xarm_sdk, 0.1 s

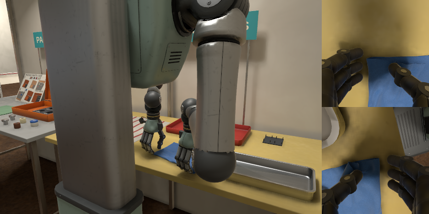R 299 -63 831, 1 0 -100, -96 27 -1, 39, tips 0 -30 145, 23 27 147, 0 27 147, -23 27 147. L 364 157 831, 1 1 -100, 96 -27 0, 40, tips 0 30 145, 23 -27 146, 0 -28 147, -23 -27 147. Base. Camera -464 -425 1281, 81 53 -24, 54 -84 -2
right.set_servo_cartesian([299.0, -63.4, 830.9, -179.6, -0.2, -105.6])
right.set_gripper_position(262)
right.move_thumb(0.0, -29.5, 145.2)
right.move_index(23.0, 26.6, 146.7)
right.move_middle(0.0, 27.1, 146.5)
right.move_ring(-23.0, 26.9, 147.0)
left.set_servo_cartesian([363.5, 157.0, 831.4, 179.8, -0.4, 74.1])
left.set_gripper_position(268)
left.move_thumb(0.0, 29.8, 145.1)
left.move_index(23.0, -27.1, 146.4)
left.move_middle(0.0, -27.7, 146.7)
left.move_ring(-23.0, -27.4, 146.6)
base.move(0.0, 0.0, 0.0)

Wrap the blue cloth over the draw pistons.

right.set_servo_cartesian([295.6, -62.8, 834.8, -179.6, -0.2, -105.6])
right.set_gripper_position(274)
right.move_thumb(0.0, -30.6, 145.5)
right.move_index(23.0, 27.6, 146.6)
right.move_middle(0.0, 27.3, 146.8)
right.move_ring(-23.0, 27.8, 146.9)
left.set_servo_cartesian([360.6, 158.9, 835.2, 179.8, -0.4, 74.1])
left.set_gripper_position(270)
left.move_thumb(0.0, 30.0, 145.0)
left.move_index(23.0, -27.2, 146.3)
left.move_middle(0.0, -27.6, 147.4)
left.move_ring(-23.0, -27.5, 146.6)
base.move(-0.2, -0.1, 0.0)
